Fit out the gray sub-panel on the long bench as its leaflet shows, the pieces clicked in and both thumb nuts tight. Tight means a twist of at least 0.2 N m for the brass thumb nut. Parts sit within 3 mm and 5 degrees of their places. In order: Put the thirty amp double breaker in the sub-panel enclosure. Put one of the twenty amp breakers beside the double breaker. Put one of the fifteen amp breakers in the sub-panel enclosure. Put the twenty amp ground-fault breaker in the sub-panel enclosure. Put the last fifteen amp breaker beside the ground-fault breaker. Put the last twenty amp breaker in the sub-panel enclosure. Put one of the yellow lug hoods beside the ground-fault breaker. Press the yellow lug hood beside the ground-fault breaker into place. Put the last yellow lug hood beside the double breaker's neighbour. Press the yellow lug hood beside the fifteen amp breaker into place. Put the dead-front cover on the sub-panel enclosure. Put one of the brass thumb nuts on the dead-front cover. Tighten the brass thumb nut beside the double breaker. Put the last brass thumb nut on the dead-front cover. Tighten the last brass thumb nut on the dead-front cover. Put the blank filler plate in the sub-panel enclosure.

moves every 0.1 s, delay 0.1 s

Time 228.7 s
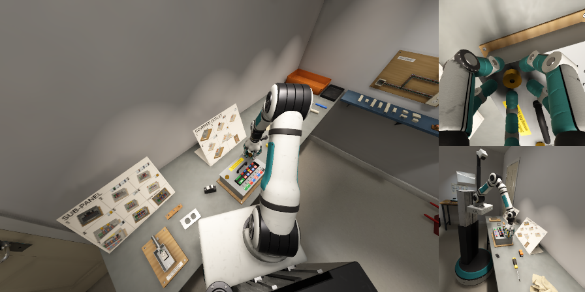C551 R549701398500600500467500406043t500470647i528491646m517524647r483524647l472491647e543558334

R500499499500499500500
hold
Rt500502500i498500500m499498500r502497500l503501500
R501500499500502500500t500506500i495502500m496495500r504495500l506502500
R501500499500504500500t500509500i492503500m495492500r505492500l509503500
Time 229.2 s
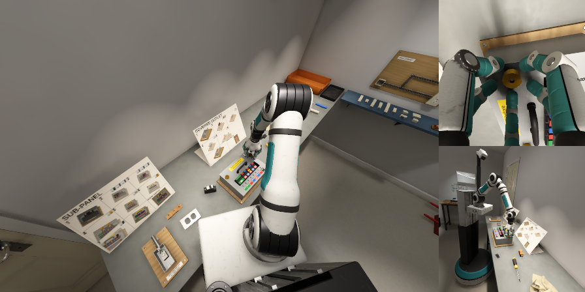C551 R549701398500600500469500405041t500472647i527491646m517523647r484523647l473492647e543558335

R500499499500504500500t500511500i490503500m493491500r506491500l511503500
R500499499500510500500t500511500i489503500m493491500r504495500l506502500
R500499499500528500500t500505500i495501500m496495499r504495499l506502499
R500500499500545500500t500505497i494502496m496494496r505493496l508502496
